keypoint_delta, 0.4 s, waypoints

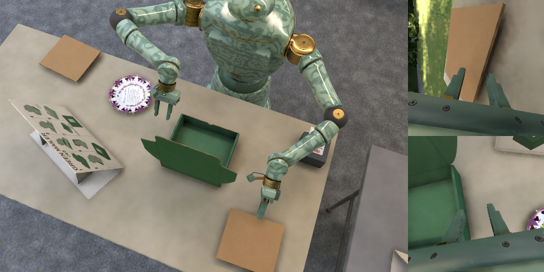R -153 1246 652, -18 84 -51, -94 1 35, 41. L 241 1347 269, -27 58 -77, 17 82 55, 40. Base. Camera 2140, 1 91 41, 100 -1 0

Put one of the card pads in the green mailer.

R500500500 L493517479500500501501500501 B500500500
